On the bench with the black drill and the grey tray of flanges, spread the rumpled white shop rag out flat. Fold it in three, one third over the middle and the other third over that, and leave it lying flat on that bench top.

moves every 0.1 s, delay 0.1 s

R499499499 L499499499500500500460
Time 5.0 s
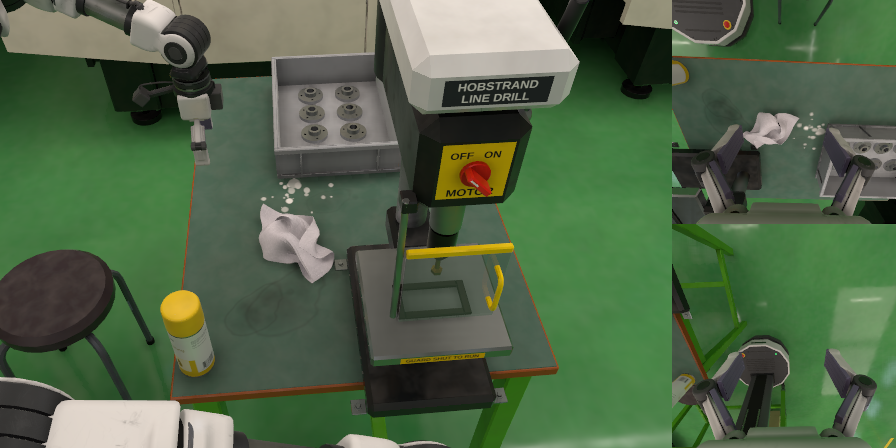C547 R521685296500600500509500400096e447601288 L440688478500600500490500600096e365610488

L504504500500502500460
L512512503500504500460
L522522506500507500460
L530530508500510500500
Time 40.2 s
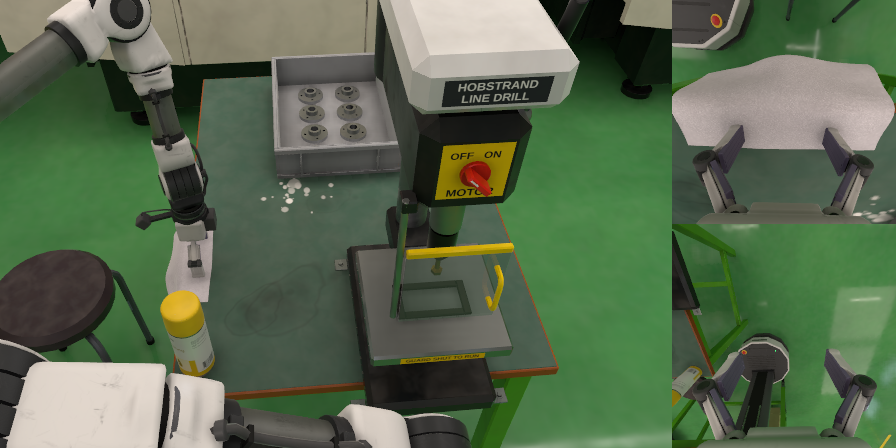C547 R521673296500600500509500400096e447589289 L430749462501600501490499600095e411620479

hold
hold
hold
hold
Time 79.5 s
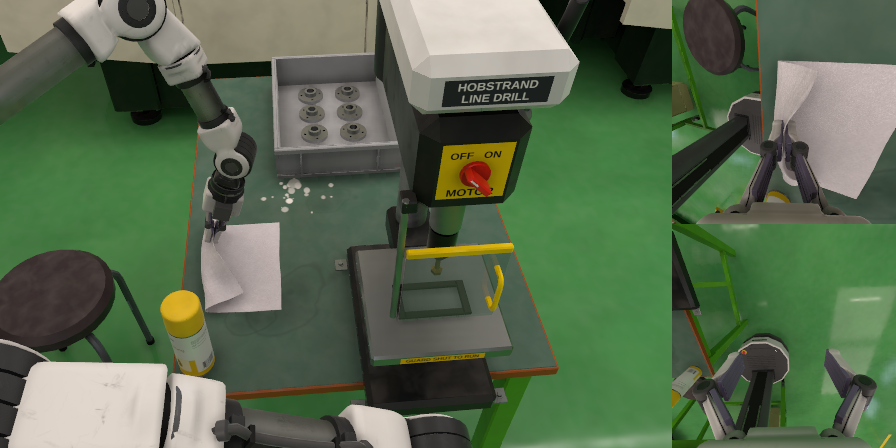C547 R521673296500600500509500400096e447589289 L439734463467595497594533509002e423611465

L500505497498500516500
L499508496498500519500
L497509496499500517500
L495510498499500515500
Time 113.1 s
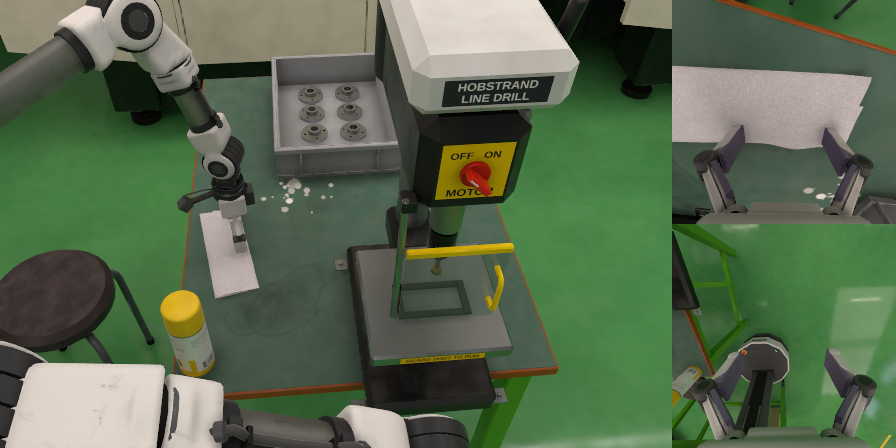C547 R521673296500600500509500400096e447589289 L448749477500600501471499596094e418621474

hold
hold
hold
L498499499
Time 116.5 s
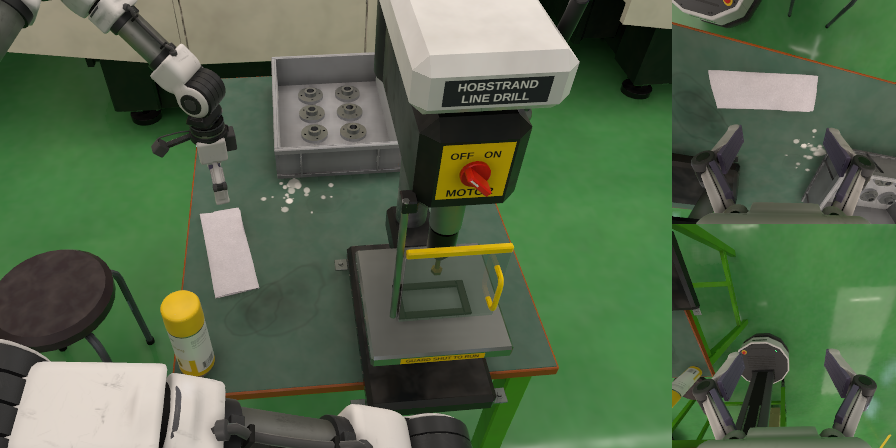C547 R521673296500600500509500400096e447589289 L443712477500600500471500596096e385605487

hold
hold
hold
hold
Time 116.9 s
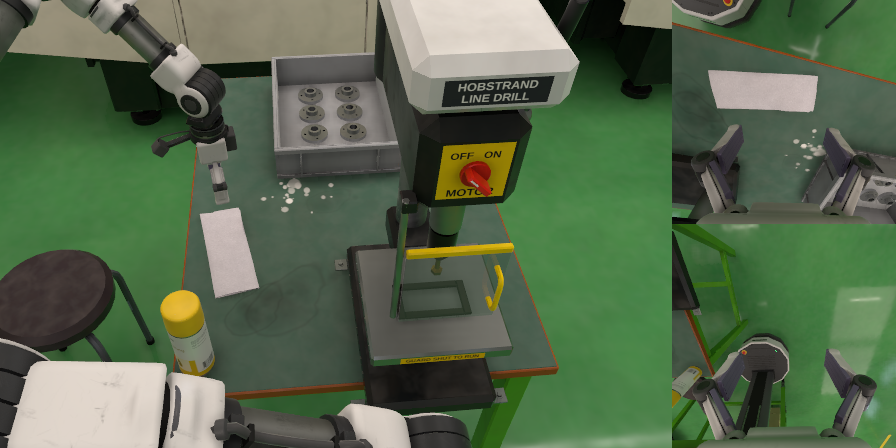C547 R521673296500600500509500400096e447589289 L443712477500600500471500596096e385605487

hold
hold
hold
hold
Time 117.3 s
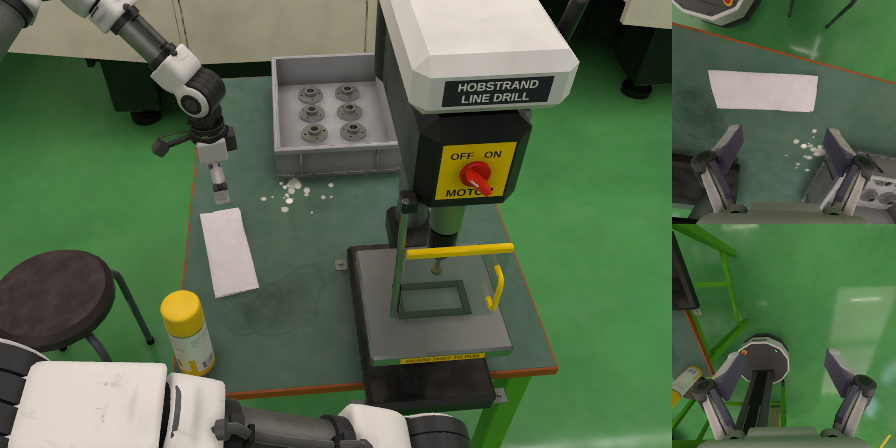C547 R521673296500600500509500400096e447589289 L443712477500600500471500596096e385605487

done
